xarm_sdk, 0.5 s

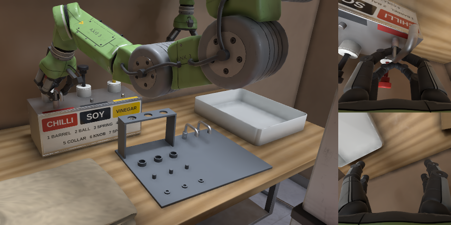R 718 -232 256, 0 0 -100, 39 92 0, 126, tips 18 -74 147, 18 74 147, -18 74 147, -18 -74 147. L 622 323 192, 50 11 -86, -30 95 -6, 4, tips 18 9 146, 18 -10 146, -18 -5 145, -18 5 145. Base. Camera -247 536 501, 74 -55 -39, -57 -82 6
right.set_servo_cartesian([718.3, -232.3, 256.3, 179.9, -0.2, 157.3])
right.set_gripper_position(850)
right.move_thumb(18.4, -73.8, 146.7)
right.move_index(18.4, 73.7, 146.7)
right.move_middle(-18.4, 73.7, 146.7)
right.move_ring(-18.4, -73.7, 146.7)
left.set_servo_cartesian([622.5, 323.3, 191.6, -176.1, 30.5, -160.2])
left.set_gripper_position(25)
left.move_thumb(17.9, 9.2, 146.0)
left.move_index(18.4, -10.5, 146.1)
left.move_middle(-18.4, -4.9, 144.9)
left.move_ring(-18.4, 5.4, 145.0)
base.move(0.0, 0.0, 0.0)

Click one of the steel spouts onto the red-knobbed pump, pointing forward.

right.set_servo_cartesian([718.4, -232.4, 257.1, 179.9, -0.2, 157.3])
left.set_servo_cartesian([622.5, 323.4, 197.0, -176.1, 30.9, -160.1])
left.set_gripper_position(0)
left.move_thumb(18.2, -4.7, 140.5)
left.move_index(18.4, 8.6, 137.4)
left.move_middle(-18.4, 11.1, 136.9)
left.move_ring(-18.4, -10.6, 137.0)
